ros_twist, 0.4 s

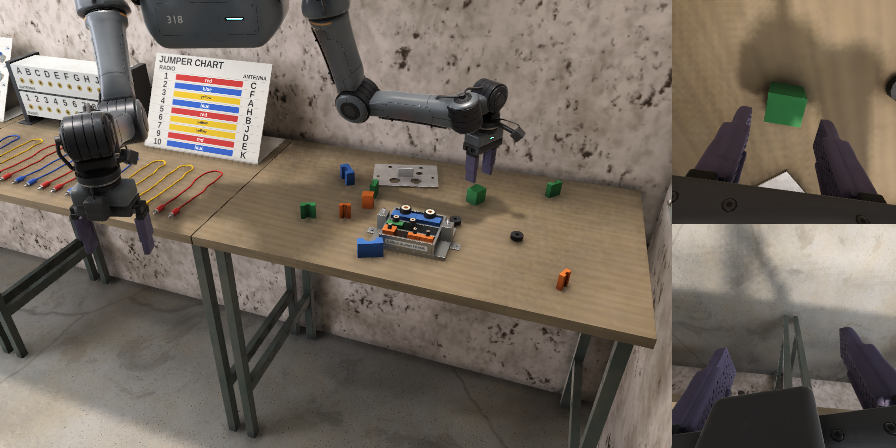R 564 -80 212, 0 0 -100, 0 -100 0, 94. L 49 644 85, 0 0 -100, 67 -74 0, 55. Base. Camera 1354 364 775, -84 -6 -55, -6 100 -3

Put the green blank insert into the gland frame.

right_twist: {linear: {x: 0.000, y: 0.000, z: 0.000}, angular: {x: 0.00, y: 0.00, z: 0.00}}
right_gripper: {position: 0.094}
left_twist: {linear: {x: 0.000, y: 0.001, z: -0.058}, angular: {x: 0.00, y: 0.00, z: 0.00}}
left_gripper: {position: 0.055}
cmd_vel: {linear: {x: 0.000, y: 0.000}, angular: {z: 0.000}}
